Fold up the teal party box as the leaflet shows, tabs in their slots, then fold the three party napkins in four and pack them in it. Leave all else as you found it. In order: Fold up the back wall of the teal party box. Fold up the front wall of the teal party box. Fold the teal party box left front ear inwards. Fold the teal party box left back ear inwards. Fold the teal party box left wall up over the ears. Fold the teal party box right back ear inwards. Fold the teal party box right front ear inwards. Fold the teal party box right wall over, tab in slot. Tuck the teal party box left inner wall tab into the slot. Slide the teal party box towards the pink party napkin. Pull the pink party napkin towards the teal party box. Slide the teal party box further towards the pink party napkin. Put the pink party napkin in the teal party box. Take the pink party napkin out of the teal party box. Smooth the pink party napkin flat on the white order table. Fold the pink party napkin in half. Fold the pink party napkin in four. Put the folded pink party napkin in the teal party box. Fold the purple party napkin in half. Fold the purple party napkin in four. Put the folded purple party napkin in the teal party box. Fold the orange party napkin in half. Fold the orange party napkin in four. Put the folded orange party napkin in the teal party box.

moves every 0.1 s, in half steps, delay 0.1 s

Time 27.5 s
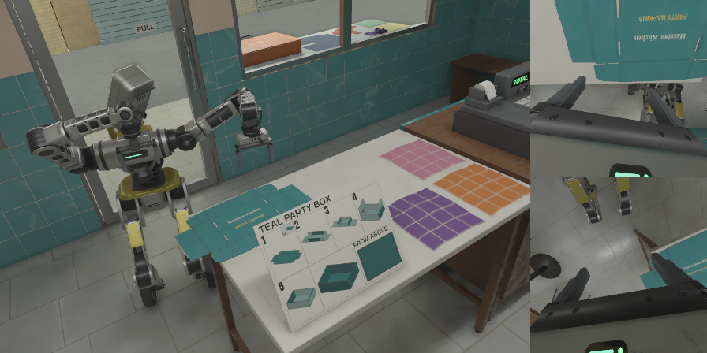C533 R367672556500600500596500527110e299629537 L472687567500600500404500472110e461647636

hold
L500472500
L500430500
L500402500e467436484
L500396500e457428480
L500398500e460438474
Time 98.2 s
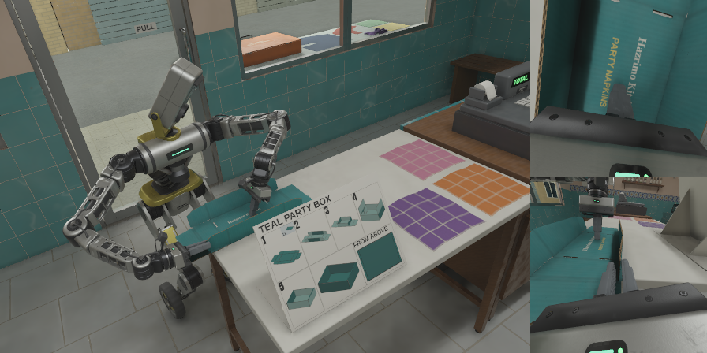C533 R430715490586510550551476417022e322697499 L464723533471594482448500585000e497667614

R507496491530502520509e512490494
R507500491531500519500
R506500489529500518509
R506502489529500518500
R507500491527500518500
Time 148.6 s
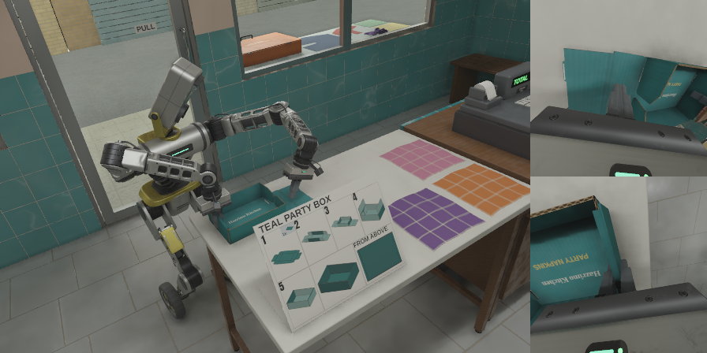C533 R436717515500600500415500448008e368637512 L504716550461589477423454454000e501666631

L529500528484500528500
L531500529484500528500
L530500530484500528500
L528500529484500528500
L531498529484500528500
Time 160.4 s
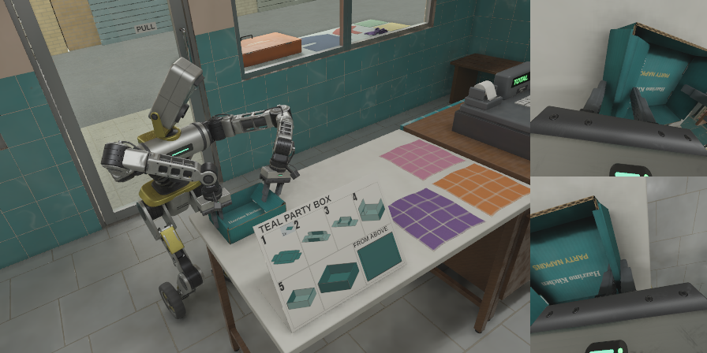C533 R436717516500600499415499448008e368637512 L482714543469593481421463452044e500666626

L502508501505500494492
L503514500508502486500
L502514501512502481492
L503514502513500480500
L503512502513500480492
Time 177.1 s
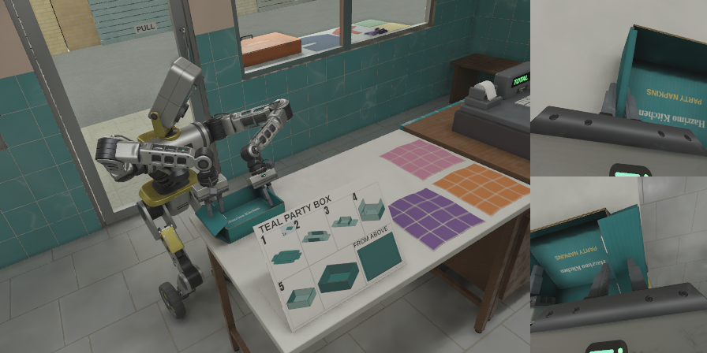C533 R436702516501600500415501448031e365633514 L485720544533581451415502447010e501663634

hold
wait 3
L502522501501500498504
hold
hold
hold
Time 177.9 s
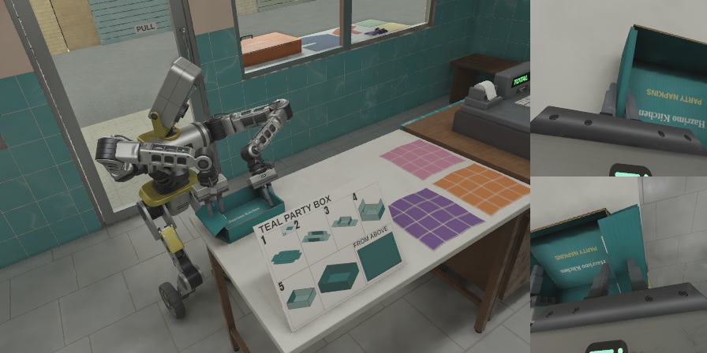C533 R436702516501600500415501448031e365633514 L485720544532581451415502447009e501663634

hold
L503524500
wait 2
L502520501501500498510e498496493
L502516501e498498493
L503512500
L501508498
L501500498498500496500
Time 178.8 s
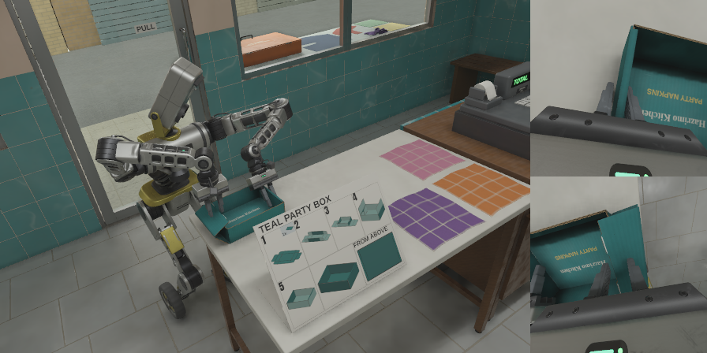C533 R436702516501600500415501448031e365633514 L485720544532582452415502447019e500662633

L501492498
L501486498
L500484500
L500490500
hold
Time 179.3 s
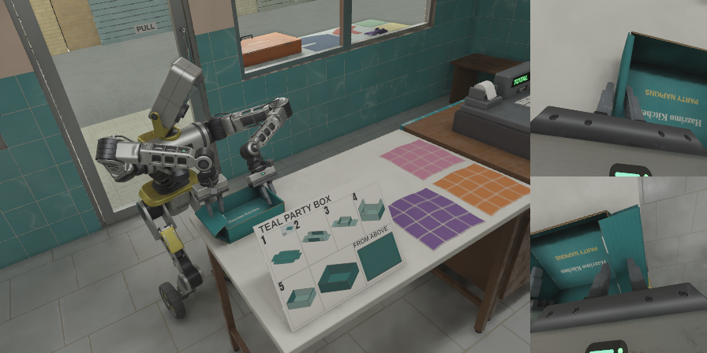C533 R436702515501600500415501448031e365633514 L485717544533581451415503447019e500661634

hold
R488490493508500486525 L500500500500500500495
R476480489518498473540
R469474484520498467532 L498500499499498502496
R473478486519498469513
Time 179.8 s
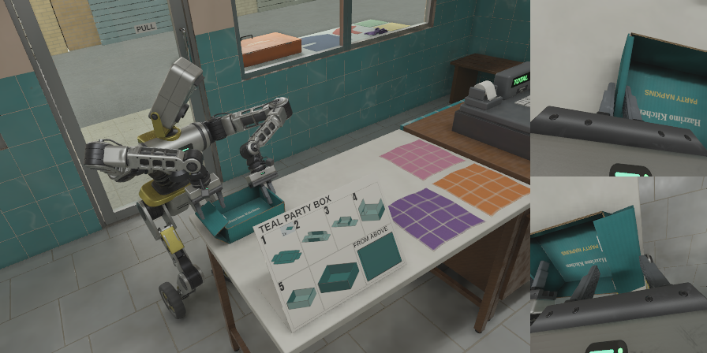C533 R432699513517598510417520448080e351635509 L485717544533581451416502446011e500661634

R480496490518498471500 L500500500499498502497
R488514493518498473503
R494524495517500475500
R494524495517500475503
R492524494517500475500e452544483 L500502500501500498497
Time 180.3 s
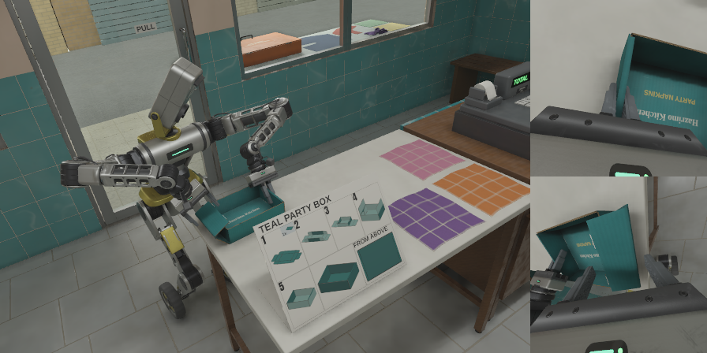C533 R428702512541588525426548453090e334646502 L485717544533581451416501446009e500661634

R494524495518500473495e454544487
R500526500519500472500e460552487
R506526505518500473495
R515516509511500483500
R523508516503500492495
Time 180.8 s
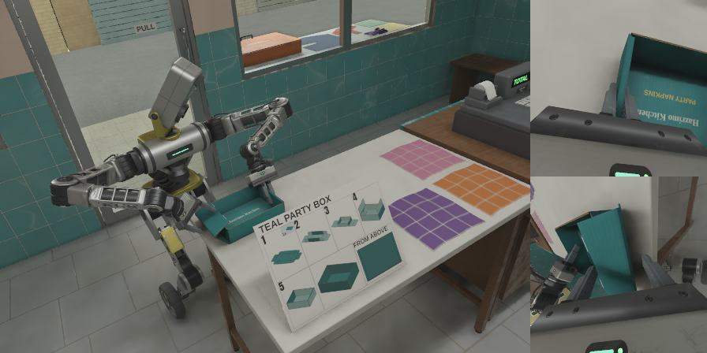C533 R429708512559571537440570462080e326658499 L485717544533581451416501446009e500661634

R528502519
R527502518500500500495
R523506513498500503500
R521510512496500505500
R520510513498500506500
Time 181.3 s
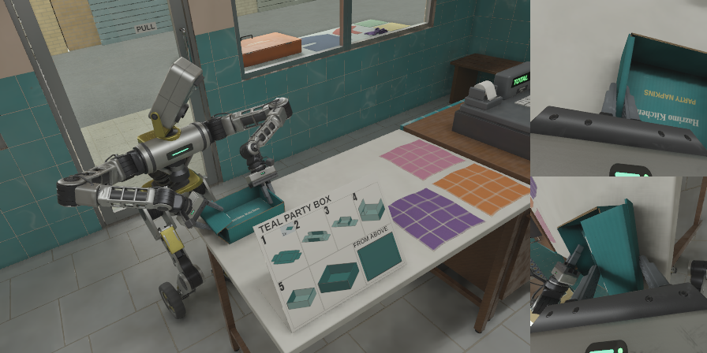C533 R436709516558573536439569461070e333656498 L485717544533581451416501446009e500661634

R519510512497500508500
R517512511491500515500
R514512508484500523495
R508510506486500522500
R503506502489502514495
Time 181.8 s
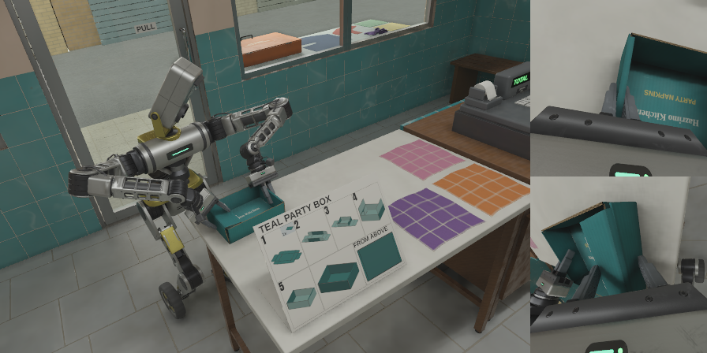C533 R439712519546584529429555455065e344648500 L485717544533581451416501446009e500661634

R500504500491502511500
R498504499494500511495
R498504499497500508500
hold
hold
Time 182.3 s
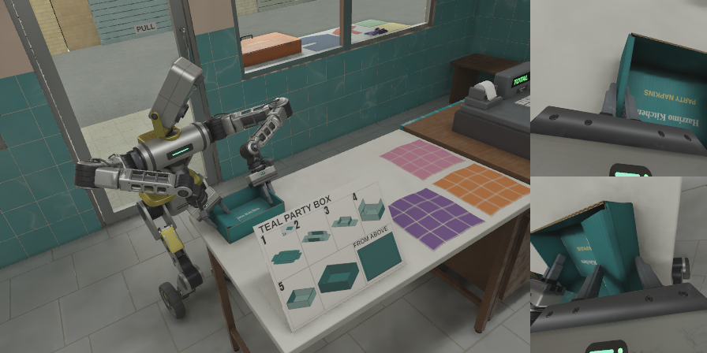C533 R439713518540588525425547453057e348645502 L485717544533581451416501446009e500661634

hold
hold
hold
R501506498492500504495
R501510498485500506500
R501510498481500508495
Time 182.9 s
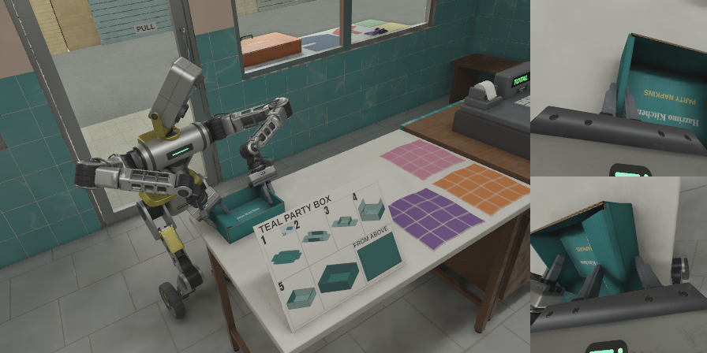C533 R439713518538590521424544451053e350643503 L485717544533581451416501446009e500661634

R500512497481500508500
R503510500489500504496
hold
hold
hold
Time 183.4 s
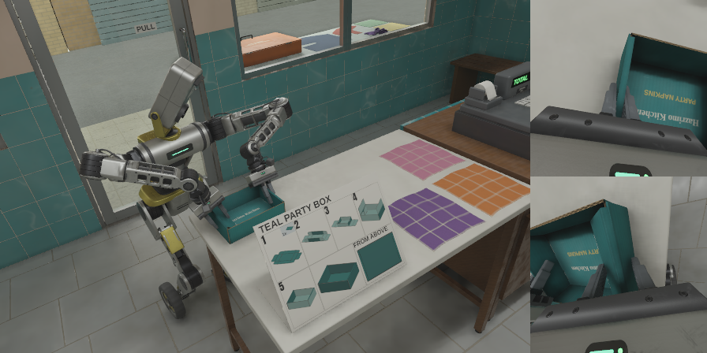C533 R439715518534593512422535447045e353639506 L485717544533581451416501445009e500661634

R501506496487500500495
R500508490474502500500e514478518
R503508490467504500495e518480519 L498500499
R501508486467504500500e519486515
R501506488471502498495e514488511
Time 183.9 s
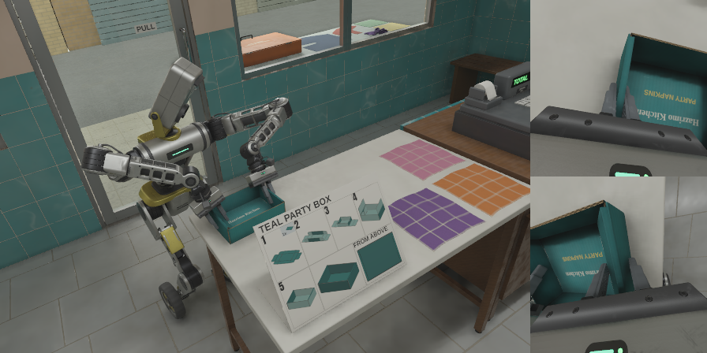C533 R439716516533594494421524443036e356635509 L485717544533581451416501445009e500661634

R500504490476502494500e506494505
R502504491476502492495e504500501
R502502491476504492500e506502502
R502500491477506497495e519492512
R499500492475510503500
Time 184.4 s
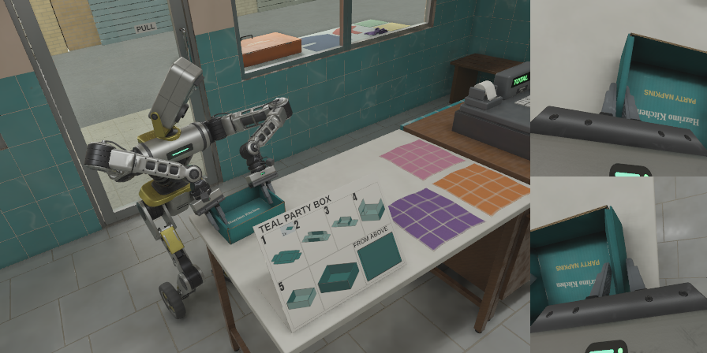C533 R439717513536589471420514441023e358634511 L485717544534581451417502445009e500661634

R501500493474510505495
R498500493476510504500
R499498494485506503495
R500500497
R501500498500500500496
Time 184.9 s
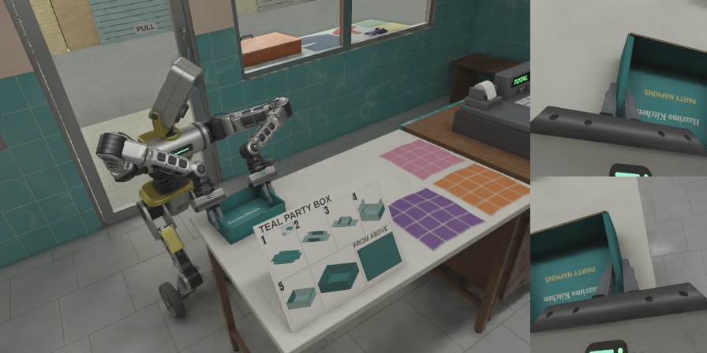C533 R438717512530583453416500446014e366630517 L485717544534581451417502445009e500661634

hold
R502500501500502500497
hold
R502500501500500500497
R503500500
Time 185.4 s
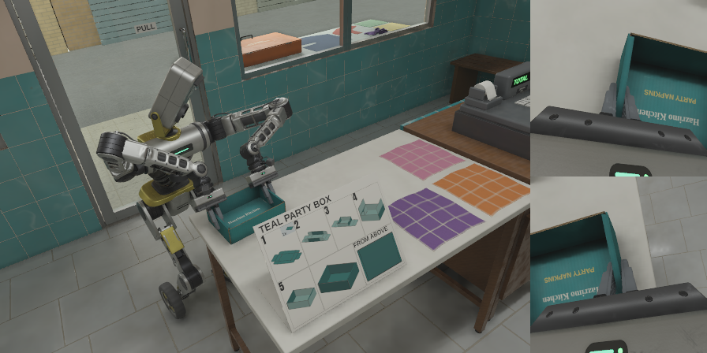C533 R438717512531583453416500446010e366630517 L486717544534581451417502445009e500661634

R503500500500502500497
hold
hold
hold
hold
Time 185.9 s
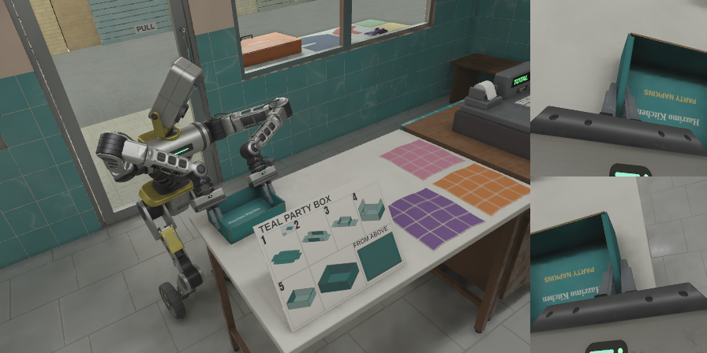C533 R438717512531583453416501446009e365630517 L486717544534581451417502445009e500661634

hold
hold
R503500500500502500497
R503500500500502500497
R503500500500502500497
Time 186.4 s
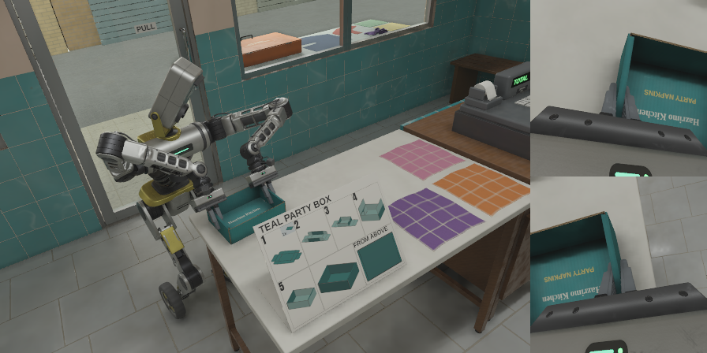C533 R438717512531583453416501445009e365630517 L486717544534581451417502445009e500661634

R503498500500502500497
R503498500500502500497
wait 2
R503504500
R503508500
R502514501
R502518501e511516493
Re510516490
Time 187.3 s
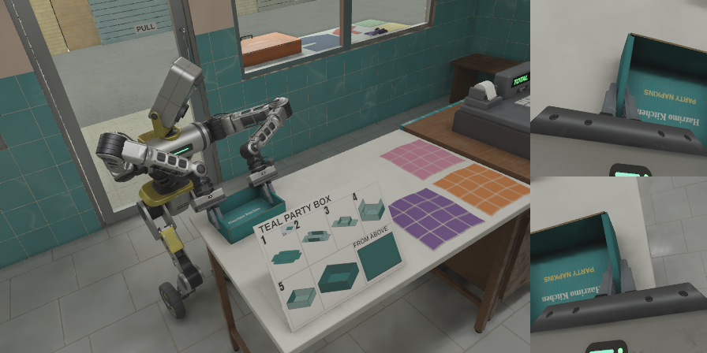C533 R438717512531582453416500445009e365631516 L486717544534581452417502445009e500661634

R502518501502502501508
hold
hold
hold
hold
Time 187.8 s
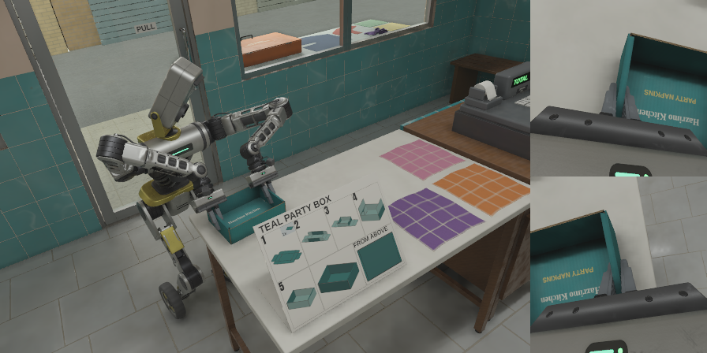C533 R438718512531583453416500445009e366632515 L486717544534581451417502445009e500661634

R502514501
R502518501
R502520501
R502522501
hold
R503520500
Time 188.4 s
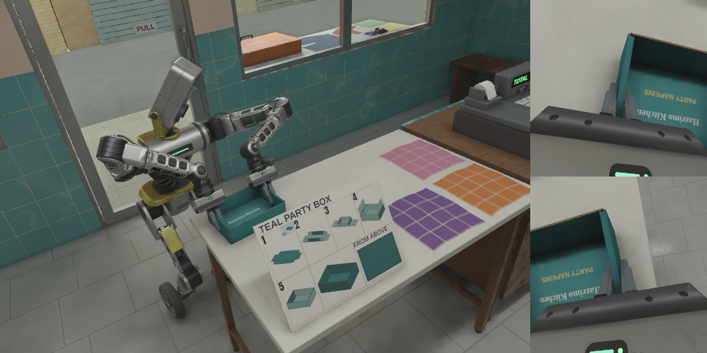C533 R438718512531583454416501446010e366632515 L486717544534581452417502445009e500661634

hold
hold
hold
R503520500
hold
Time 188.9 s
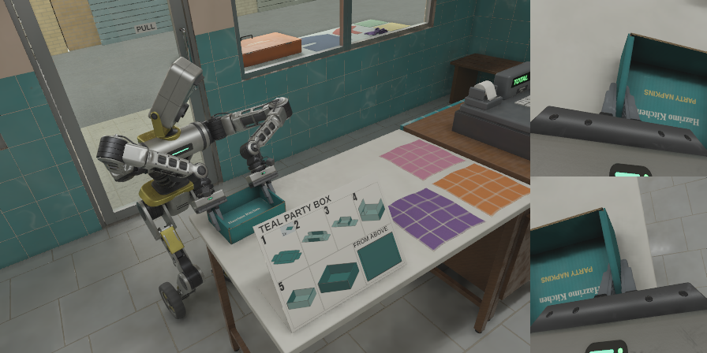C533 R438718512530583454416501446010e366632515 L486717544534581452417502445009e500661634

R503522500
hold
R503522500497500500508
hold
hold
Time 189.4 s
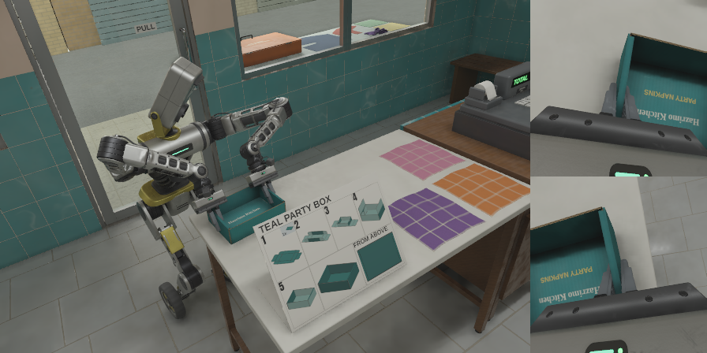C533 R438719512530584454416500446010e366633515 L486717544534581452417502445009e500661634

R503520500497500498500
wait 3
R503522500
hold
R503524500
hold
hold
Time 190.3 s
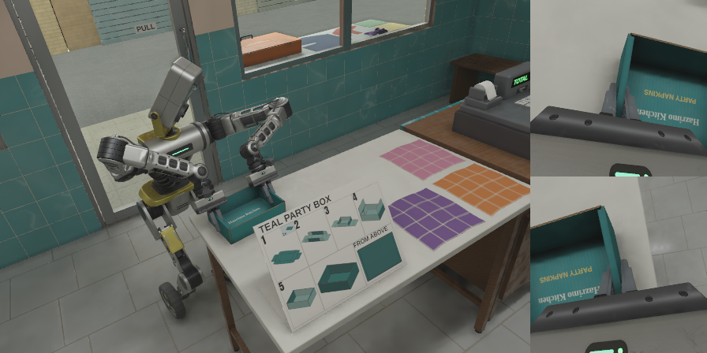C533 R438719512530584455416501446010e366633514 L486717544534581452417502445009e500661634

R504522498494500498504
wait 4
R504518498494500498510
R504516498494500498514
R502512497
R502508497
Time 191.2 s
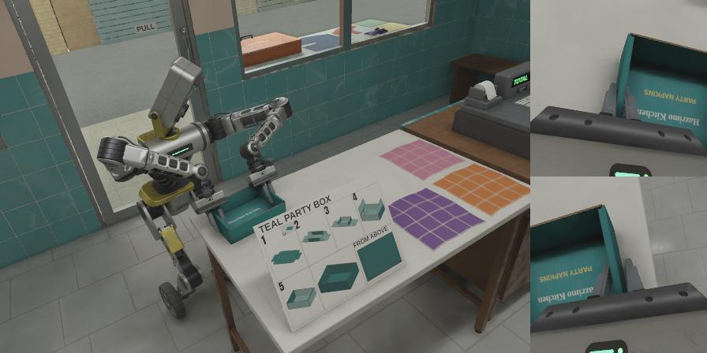C533 R438719512530584455416501445024e366633514 L486717544534581452417502445009e500661634

R502500497
R501490498
R501484498
R501482498
R501488498
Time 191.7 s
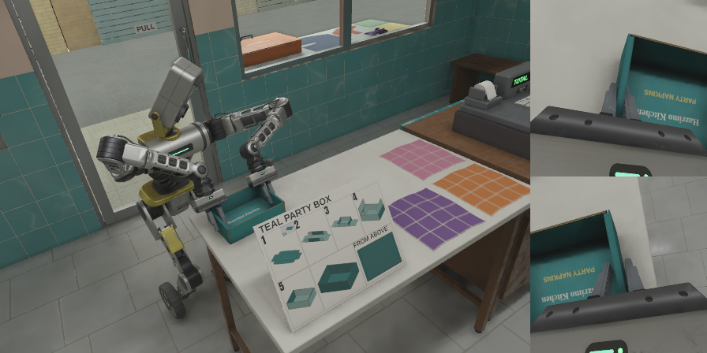C533 R438717512530583453416500446024e365632515 L485717544533581451416501445009e500661634

hold
hold
R500500500
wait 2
R500500500
R499498502
hold
R500500500
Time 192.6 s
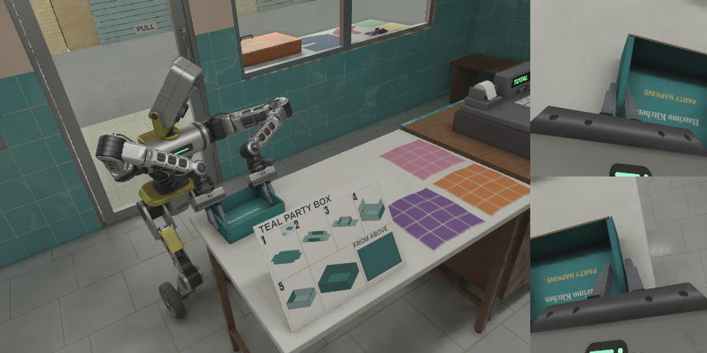C533 R438715512530583453416500446024e365631515 L485717544533581451416501446009e500661634

hold
hold
R494472508500500500506
R489442517500500500511e471470518
R487430520e466466522
R487436517502500501506 L504500501
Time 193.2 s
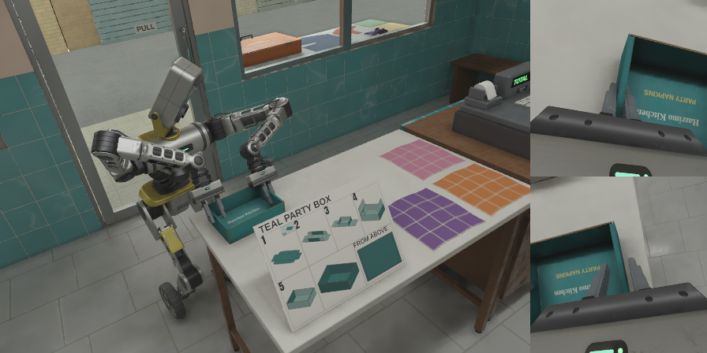C533 R436705515531583453416500446035e360626518 L485717544533581451416501446009e500661634

R481450511505490509500 L519500507
R476464504507480518504 L539500515
R473472502508476522500 L557502521500502500500
R473472502508476522506 L569502525
R473472502507476523500 L575500530500502500500e497510553
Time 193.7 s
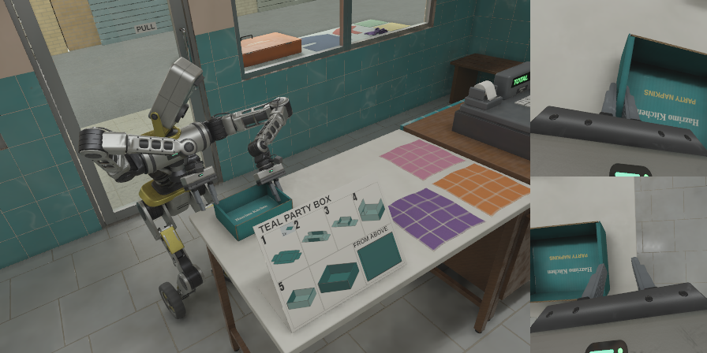C533 R430695517525589463426492433051e350626516 L497717548532581451415501447009e501664643

R473474502507476523500 L576500529
R480482503507472518500 L575500527501502498500
R489492501503470512500 L574500529501502498500
R495498504500468510500 L574500529500502500500
R495498504500468510500 L576500529500502500500
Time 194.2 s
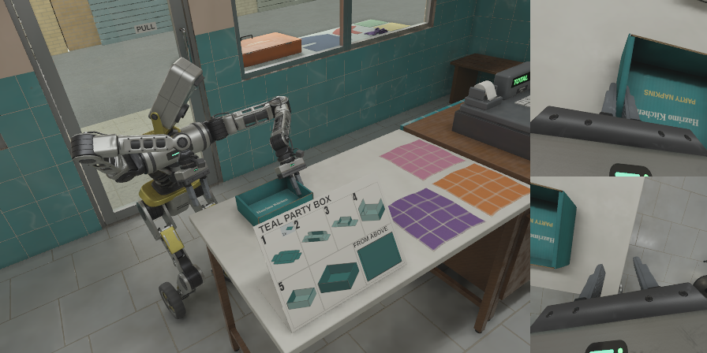C533 R426690517519594472449485415051e346628513 L517717556531581450414501449009e500668655

R494498505501468508500 L575500527
R494498505501468508500 L570500527501502498500
R494498505501468508500e494506495 L551500519e497498510
R494496505501468508500 L531500512
R494496505503468510500 L519498507
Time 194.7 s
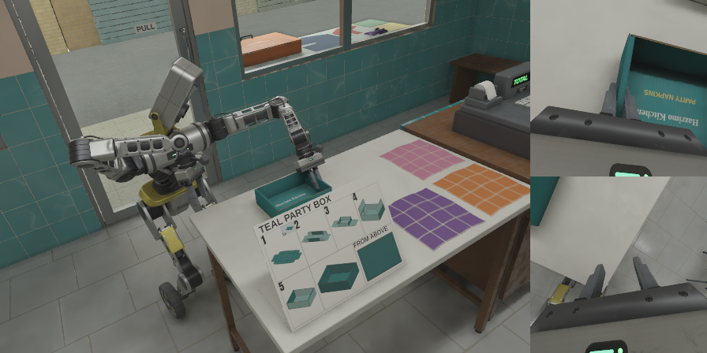C533 R424690519519596479478483404051e344631511 L533717561530581450413501450009e499669659

R495496504503470510500 L517500508
R496498502501482506500
R499500502499494502500 L504500501
hold
R500500500
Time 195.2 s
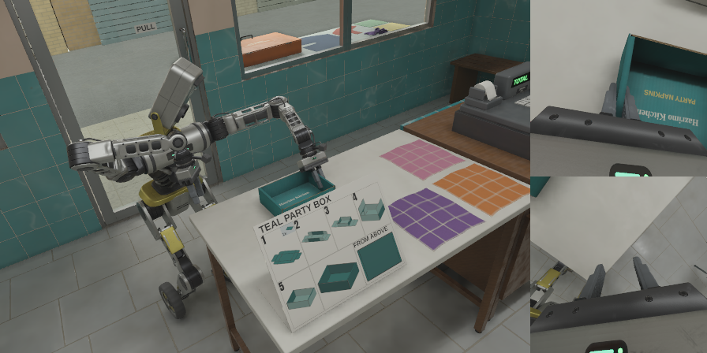C533 R423689519518597482493483402051e344632510 L535717562530581450413501450009e499669659

R498500499500498500500 L500500500500500500506
R496498502502486504500
R495498504501474508500 L500500500500500500515
R494496505501468508500
R494496505501468508500 L499496502
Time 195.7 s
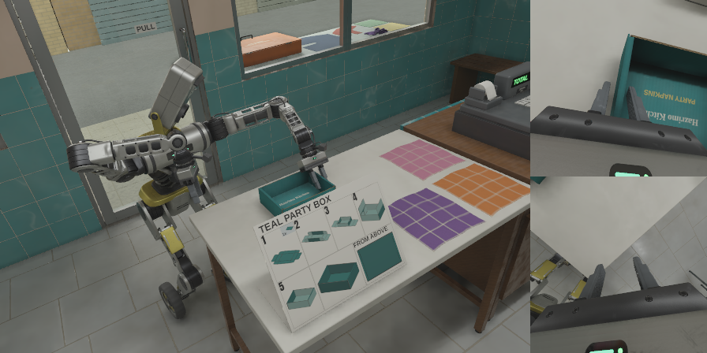C533 R422689520516598485509484402051e344634509 L535717562530581450413501450030e499669659

R492496504501468508500 L495470506
R492496504501468508500 L491440511500500500505
R492496504500468510500 L489426514
R492496504501468511500e506500499 L489428514501502498500
R492496504503468510500 L477452510507512498500
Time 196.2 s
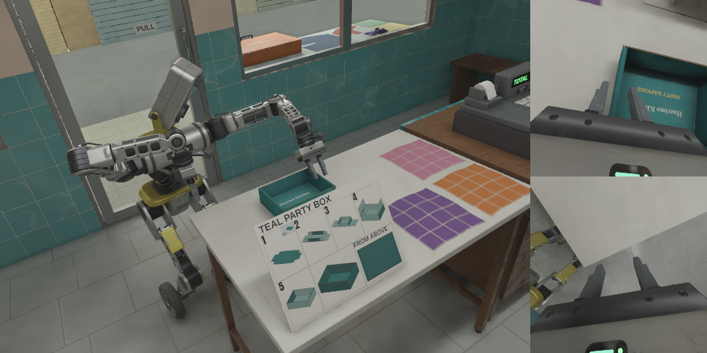C533 R420687521511599491540487409051e344635508 L533703565530581450413502450035e498667662

R492496504501468508500 L462476506512526497500
R492498504500468510500 L455488503516532495500
R494496505501470508500 L454490505516532495504
R496498502501482506500 L454490505516532495500
L454488505515532497500
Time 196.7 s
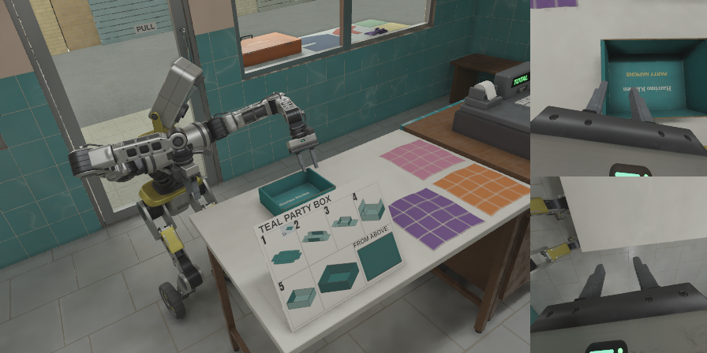C533 R418687522506600494563491423051e345637507 L521698567521586454403511476039e497665662

R500500500 L455488506515532497500e498480493
R500500500500500500500 L455488506516532495503e499482492
L455488506516532495500e500486490
R500500500 L455490506515532497500
L455488506515532497500
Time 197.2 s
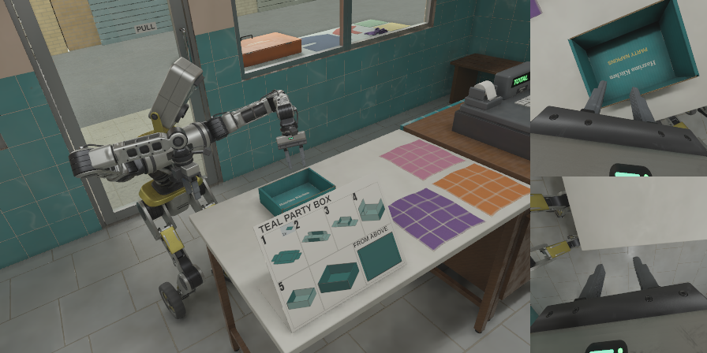C533 R418687522505600494563492423051e346637507 L509695568512592462402516508042e497661659

L455488506516532495500
L455488506516532495500
L457488507516532495504
L457488507516532495500
L455488506515530497500
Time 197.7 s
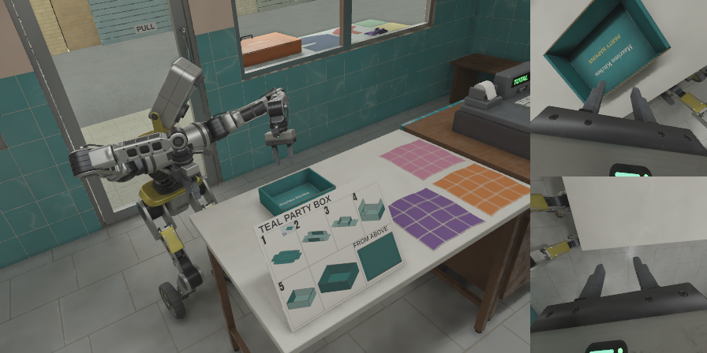C533 R418687522505600494563492423051e346637507 L497692570507596474410517540046e497657654

L455488506515530497500
L457488507516532495500
L457488507516532495500e494474478
L457488507515532497504
L458488508515532497500
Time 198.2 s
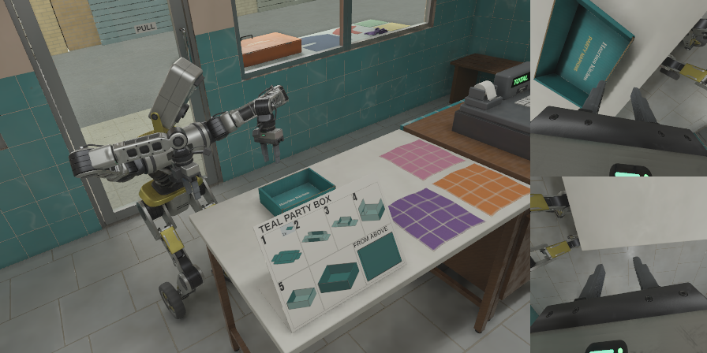C533 R418687522505600494563492423051e346637507 L485688572505599487427513567050e496651648

L462488506514530495500
L476492504510518497500
hold
L500500500
hold
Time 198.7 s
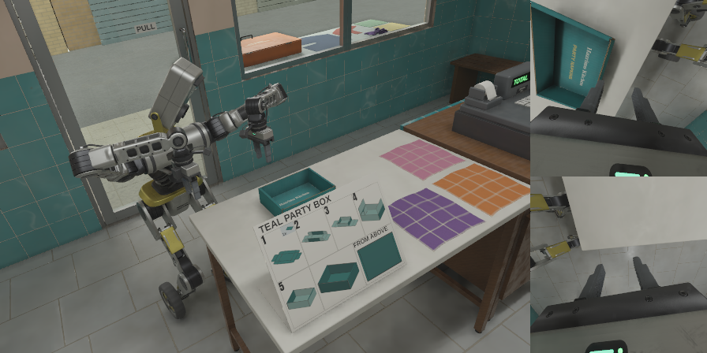C533 R418687522506600494563492423051e346637507 L480687573506600493437509577050e496649645

hold
R500490500e499488502 L500490500e500488500
R500476500e499472502 L500476500e500472500
R500460500e500460500 L500460500e500460500
R500450500e500456500 L500450500e498454499
R500448500e500454503 L500446500e498454499
